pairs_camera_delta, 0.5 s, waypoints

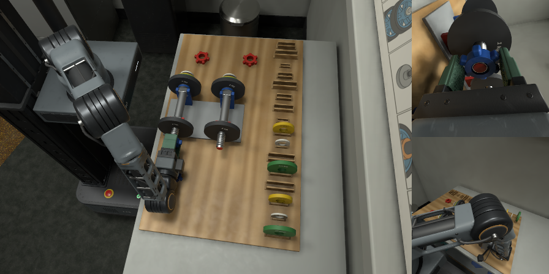R -104 18 1026, 14 -89 44, -7 -45 -89, 57. Base. Camera 1006, -7 -46 -89

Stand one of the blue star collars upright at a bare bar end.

position x=+0 y=-3 z=+1 grip=+11 | base forward=+0 left=+0 turn_left=+0.0
